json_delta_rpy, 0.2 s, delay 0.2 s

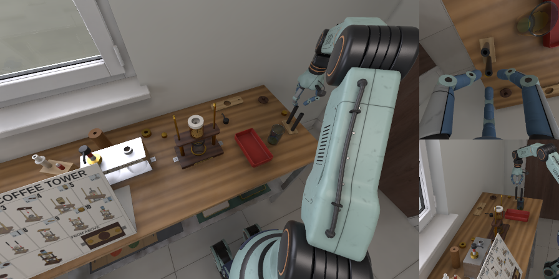R 436 -426 164, 0 0 -100, 76 65 0, 34, tips 0 -25 147, 22 13 146, -22 12 147. Base. Camera 40 181 713, 53 -23 -81, -40 -92 0

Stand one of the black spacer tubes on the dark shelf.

{"arm": {"position": {"x": 0.5, "y": 0.0, "z": -0.8}, "grip": 0.25}}
